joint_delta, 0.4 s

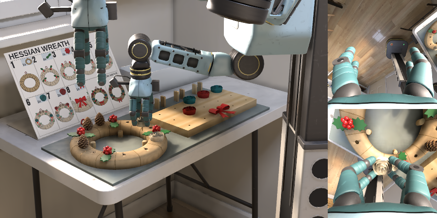R joints -13 -9 -5 118 -11 -106 100, 338 -187 123, 0 -1 -100, -18 -98 1, 24, tips 19 -20 129, 19 20 130, -19 19 130, -19 -21 130. L joints 120 69 -106 110 104 -98 131, 428 307 442, 0 0 -100, 0 -100 0, 112, tips 19 66 131, 19 -66 131, -19 -66 131, -19 66 131. Torso joints 810. Base. Camera 341 1297 754, -4 -93 -37, -100 5 -1

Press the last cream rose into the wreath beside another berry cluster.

R613500408361510508617485t499524489i501459473m501460474r501541473 L500501500501500500501500 B500500500
